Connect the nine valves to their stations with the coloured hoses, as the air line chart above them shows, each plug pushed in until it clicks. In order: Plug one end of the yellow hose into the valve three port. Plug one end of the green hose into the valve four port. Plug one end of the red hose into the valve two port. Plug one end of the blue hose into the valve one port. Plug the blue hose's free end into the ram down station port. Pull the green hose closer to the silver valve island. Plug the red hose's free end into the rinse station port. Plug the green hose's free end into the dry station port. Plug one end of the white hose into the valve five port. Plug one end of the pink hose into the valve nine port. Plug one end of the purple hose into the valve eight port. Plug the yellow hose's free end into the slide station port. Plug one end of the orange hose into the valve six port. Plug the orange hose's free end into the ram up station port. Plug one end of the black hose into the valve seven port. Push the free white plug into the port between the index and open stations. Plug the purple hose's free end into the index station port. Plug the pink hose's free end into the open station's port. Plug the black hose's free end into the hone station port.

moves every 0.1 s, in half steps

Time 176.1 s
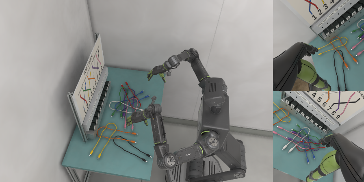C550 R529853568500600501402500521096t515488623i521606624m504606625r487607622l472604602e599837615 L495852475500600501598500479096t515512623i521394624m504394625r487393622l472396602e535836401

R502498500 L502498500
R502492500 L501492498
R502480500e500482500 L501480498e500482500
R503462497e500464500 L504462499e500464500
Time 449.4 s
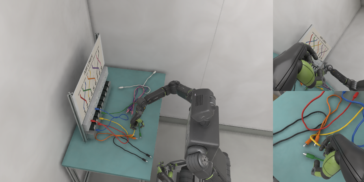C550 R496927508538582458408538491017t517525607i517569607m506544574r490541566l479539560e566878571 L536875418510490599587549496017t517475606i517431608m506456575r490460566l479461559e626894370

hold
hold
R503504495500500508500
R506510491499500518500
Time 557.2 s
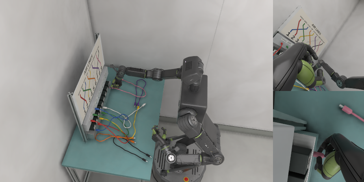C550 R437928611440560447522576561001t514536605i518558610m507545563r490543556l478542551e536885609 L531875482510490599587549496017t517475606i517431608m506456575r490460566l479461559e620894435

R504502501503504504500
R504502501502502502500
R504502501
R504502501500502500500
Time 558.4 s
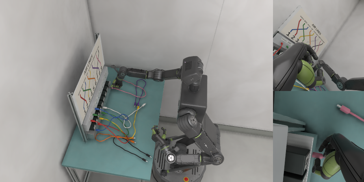C550 R438928611437560450522575562012t517528606i517567607m507543572r490541564l479539558e538887609 L531875482510490599587549496017t517475606i517431608m506456575r490460566l479461559e620894435

Rt500494501i499505500m500501503r500499504l501499505
Rt500498501r500499503l500500502
Rt500501500i500499501l501500500
Rr500500502l500500499
Rt500501500
Ri500499500
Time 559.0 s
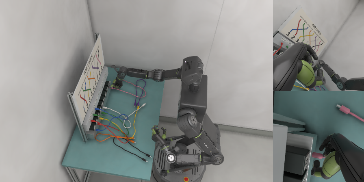C550 R438928611437560450522575562017t517524606i517570608m507543574r490540567l479539560e538887609 L531875483510490599587549496017t517475606i517431608m506456575r490460566l479461559e620894435

R502498500500498500500
R507490507502492502500r500501500
R516480517505486503500
R526470519505478505500
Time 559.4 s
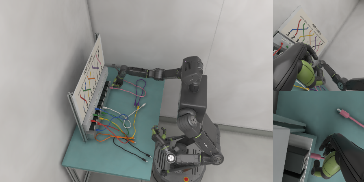C550 R440926613440560447516574565016t517525607i517569608m507543574r490540567l478539560e540887611 L531875482510490599587549496017t517475606i517431608m506456575r490460566l479461559e620894435

R536464518507472505500r500500499
R547460511511466506500
R556454506516458507500
R561452501517450505500
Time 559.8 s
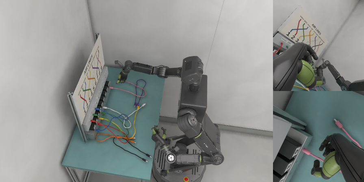C550 R451917615454563438494568573016t517525607i517569608m507543574r490540566l478539560e548888619 L531875483510490599587549496017t517475606i517431608m506456575r490460566l479461559e620894435

R566452496519444505500
R566458485520440506500
R566466473519438505500
R563476457517438505500e537488532
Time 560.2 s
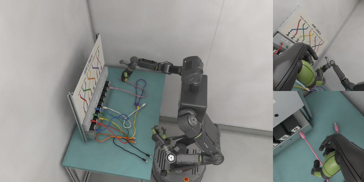C550 R464910612478571433463557573016t517525607i517569608m507543574r490540566l478539560e558886628 L531875483510490599587549496017t517475606i517431608m506456575r490460566l479461559e620894435

R561488446515438505500
R557500436513436506500
R550506433509438506500
R546514432508440509500
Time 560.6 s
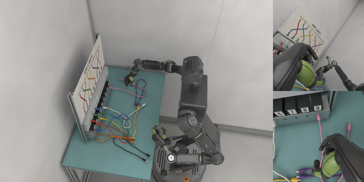C550 R478910599505577437430548553016t517525607i517569608m507543574r490540566l478539560e564886632 L531875483510490599587549496017t517475606i517431608m506456575r490460566l479461559e620894435

R540524433506442509500
R535534438504448509500
R531542447501456508500
R522546463503466507500
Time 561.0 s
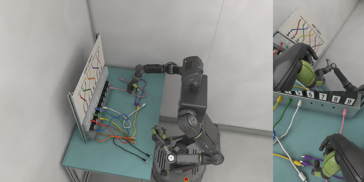C550 R487918585525581446411541520016t517525607i517569608m507543574r490540566l478539560e567889631 L531875483510490599587549496017t517475606i517431608m506456575r490460566l479461559e620894435

R514548479503476506500
R508542488503482504500
R506532491503486504500
R503516495
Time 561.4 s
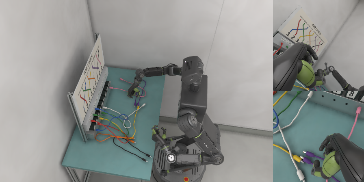C550 R489926583529582451408538509016t517525607i517569608m507543574r490540566l478539560e569891629 L531875483510490599587549496017t517475606i517431608m506456575r490460566l479461559e620894435

hold
R500500500
hold
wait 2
R497502494501500508500t498489503i498511503
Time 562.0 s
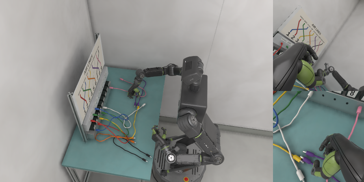C550 R489927582528583452407537509017t517524607i517569608m507543574r490540566l478539560e569892629 L531875483510490599587549496017t517475606i517431608m506456575r490460566l479461559e620894435

R494504491505498517500
R492508489507498525500
R490510488508500531500
R489512486509500535500t500499500
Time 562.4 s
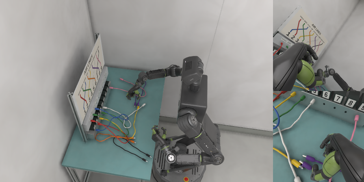C550 R487930580511589457402517509033t515514610i515580611m507543574r490540566l478539560e574894629 L531875483510490599587549496017t517475606i517431608m506456575r490460566l479461559e620894435

R489514486509500539500
R487518486509502539500
R489520486508502533500
R492522489506502523500
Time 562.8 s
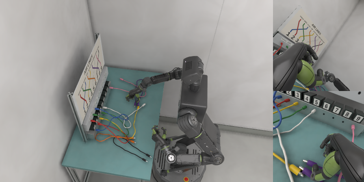C550 R483934577487592463401490510033t515514609i515580611m507543574r490540566l478539560e582899625 L531875483510490599587549496017t517475606i517431608m506456575r490460566l479461559e620894435

R495526495505500513500
R498524498501500506500
R502522500
R504522497
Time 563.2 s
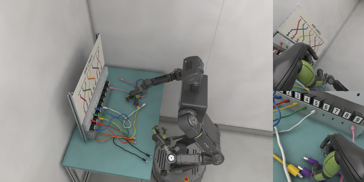C550 R483936578484592464401486510032t516515609i515580611m507543574r490540566l478539560e584900624 L531875483510490599587549496017t517475606i517431608m506456575r490460566l479461559e620894435

Rt499498501
Rt499498501
Rt499498501
hold
